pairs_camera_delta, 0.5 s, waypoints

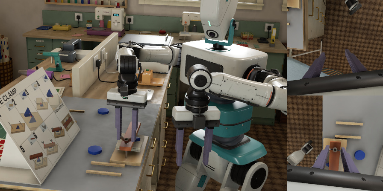R -60 143 1374, -3 94 33, -97 -10 21, 40. L 144 193 1174, -3 94 33, 99 -1 13, 69. Base. Camera 732, 3 -94 -34

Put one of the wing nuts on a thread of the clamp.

R: position x=+2 y=+1 z=+1 rotation rx=-1.2 ry=+50.2 rz=+17.6 grip=+30 | L: position x=+0 y=+0 z=+0 rotation rx=+0.0 ry=+0.0 rz=+0.1 | base forward=+0 left=+0 turn_left=+0.0
